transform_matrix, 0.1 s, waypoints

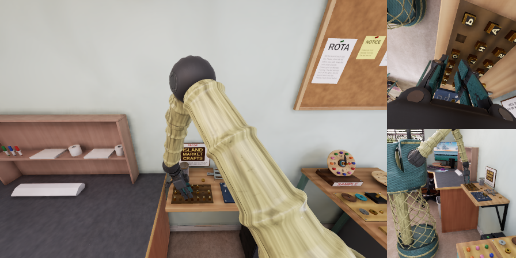R 671 -138 64, -9 -36 -93, 97 -25 0, 27. Base. Camera 139 -25 729, 88 -24 -41, -26 -96 0
matrix: 0.227 0.969 -0.093 0.671 0.899 -0.245 -0.362 -0.138 -0.373 -0.001 -0.928 0.064; gripper: 0.027
base: 0.000 0.000 0.000

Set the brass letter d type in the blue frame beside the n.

matrix: 0.214 0.972 -0.094 0.671 0.904 -0.234 -0.357 -0.141 -0.369 -0.008 -0.929 0.063
